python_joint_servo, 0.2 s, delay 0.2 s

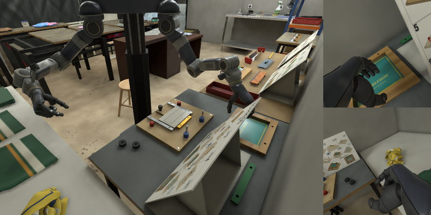R joints 81 53 -76 78 108 -62 -3, 511 -301 141, 0 82 -57, 100 0 0, 25, tips 15 19 124, 15 74 125, 7 44 74, -10 40 66, -22 39 60. L joints 62 40 -42 82 21 -74 26, 538 478 82, 11 -14 -98, -77 -64 0, 54, tips 15 -13 124, 21 -81 125, 4 -82 125, -12 -83 121, -27 -84 109. Torso joints 620. Base. Camera 1129 81 561, -82 6 -58, 8 100 -1
right.servo_j([1.414, 0.930, -1.329, 1.360, 1.885, -1.087, -0.046])
right.gripper.move(0.025)
right.move_thumb(0.015, 0.019, 0.124)
right.move_index(0.015, 0.074, 0.125)
right.move_middle(0.007, 0.044, 0.074)
right.move_ring(-0.010, 0.040, 0.066)
right.move_little(-0.022, 0.039, 0.060)
left.servo_j([1.082, 0.691, -0.729, 1.430, 0.369, -1.285, 0.453])
left.gripper.move(0.054)
left.move_thumb(0.015, -0.013, 0.124)
left.move_index(0.021, -0.081, 0.125)
left.move_middle(0.004, -0.082, 0.125)
left.move_ring(-0.012, -0.083, 0.121)
left.move_little(-0.027, -0.084, 0.109)
torso.move(0.620)
base.move(0.000, 0.000, 0.000)

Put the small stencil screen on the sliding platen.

right.move_little(-0.021, 0.039, 0.060)
left.servo_j([0.939, 0.942, -0.701, 0.960, 0.352, -1.121, 0.442])
left.gripper.move(0.056)
left.move_thumb(0.015, -0.011, 0.124)
left.move_index(0.021, -0.082, 0.125)
left.move_little(-0.028, -0.085, 0.110)
